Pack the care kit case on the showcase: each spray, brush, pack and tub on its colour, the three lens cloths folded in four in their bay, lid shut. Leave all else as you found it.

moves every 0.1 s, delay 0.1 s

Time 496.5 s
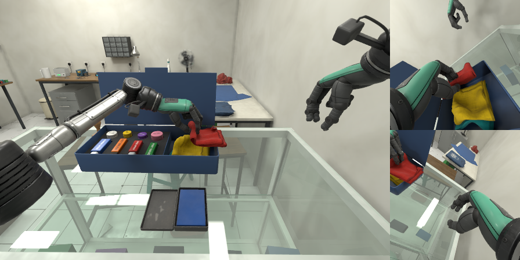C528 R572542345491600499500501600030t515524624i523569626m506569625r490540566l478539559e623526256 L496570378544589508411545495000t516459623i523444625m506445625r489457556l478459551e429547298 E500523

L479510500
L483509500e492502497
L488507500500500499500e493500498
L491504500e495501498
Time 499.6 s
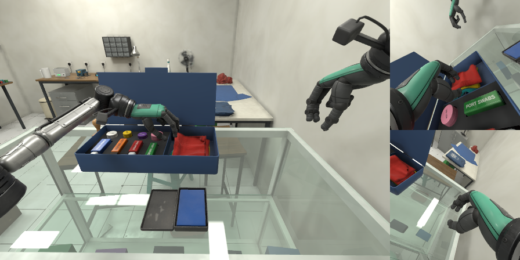C528 R572542345491600499500501600030t515524624i523569626m506569625r490540566l478539559e623526256 L477571378546588508412547494022t515472624i524434626m506435625r490460566l478461560e420548295 E500523

L489480497
L489480496
L488482495499498501500
L487483493499496501500
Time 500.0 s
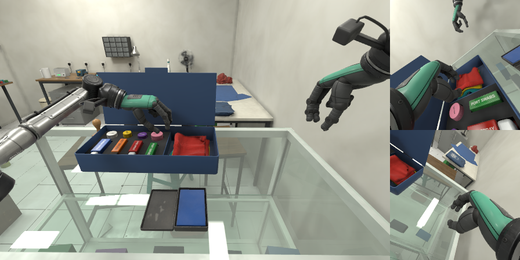C528 R572542345491600499500501600030t515524624i523569626m506569625r490540566l478539559e623526256 L472563377546588508412546493022t515472624i524434626m506435625r490460566l478461560e417545294 E500523

L485485491499495502500e476494488
L484487489498494502500
L485488488498493502500
L485489489498493502500
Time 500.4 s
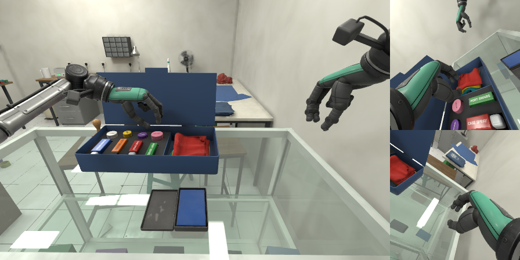C528 R572542345491600499500501600030t515524624i523569626m506569625r490540566l478539559e623526257 L465557373542590511411544485022t515472624i524434626m506435625r490460566l478461560e407544289 E500523

L485489489498493502500
L485489490498493502500
L485490490498494503500
L487491491498494502500
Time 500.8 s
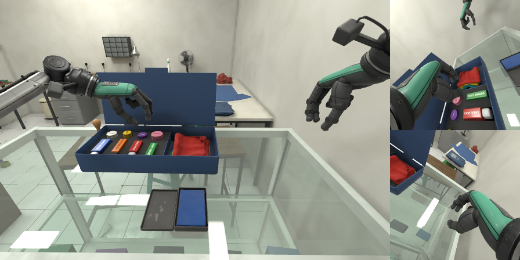C528 R572542345491600499500501600030t515524624i523569626m506569625r490540566l478539559e623526256 L458552368538592512412540473022t515472624i524434626m506435625r490460566l478461560e399542283 E500523

L489492492499495502500
L491494494499496501500
L493495496499497501500
L496497497
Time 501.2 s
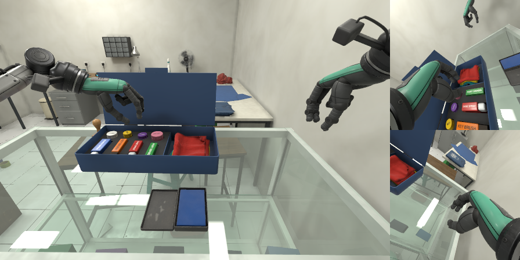C528 R572542345491600499500501600030t515524624i523569626m506569625r490540566l478539559e623526257 L455550366536593513413538468022t515472624i524434626m506435625r490460566l478461560e395541279 E500523

hold
hold
hold
L501498501500498500500t500504500i500496500m500496500
L501495502500497500500
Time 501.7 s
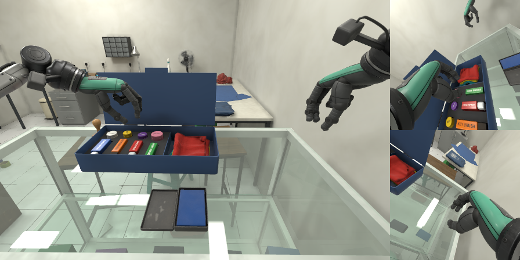C528 R572542345491600499500501600030t515524624i523569626m506569625r490540566l478539559e623526256 L455550366535593513413538467024t515473624i524434626m506434625r490460566l478461560e394541279 E500523

L501492504500495500500t500503500
L501491505501493499500
L502489506501491499500
L502487507501489499500
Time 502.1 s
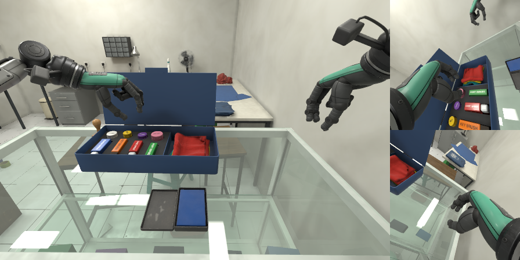C528 R572542345491600499500501600030t515524624i523569626m506569625r490540566l478539559e623526256 L455545368534592518418539458030t515476624i524431626m506431625r490460566l478461560e394540278 E500523

L502483508501487499500
L503481509501486499500e497487496
L503481510501485499500
L503481511501485499500
